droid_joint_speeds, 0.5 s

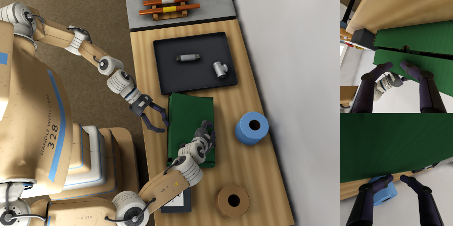R joints 66 9 -64 48 -44 -15 9, 612 -42 91, 48 50 -72, -21 86 46, 14, tips 0 -15 145, 0 16 147. L joints 21 22 -48 109 -19 -36 -34, 431 -6 112, 59 -68 -43, 62 73 -30, 17, tips 0 17 147, 0 -16 147. Torso joints 526. Base. Camera 393 -334 1181, 6 33 -94, 99 -15 1

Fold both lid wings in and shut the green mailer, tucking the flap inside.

[0.00, 0.00, 0.00, 0.00, 0.00, 0.00, 0.00, 0.86, 0.000, -0.002, 0.000, 0.000, 0.000, 0.000, 0.02, -0.04, -0.01, -0.10, 0.04, 0.06, -0.06, 0.83, 0.000, -0.001, -0.002, 0.000, 0.000, 0.000, 0.000, 0.000, 0.000, 0.000]
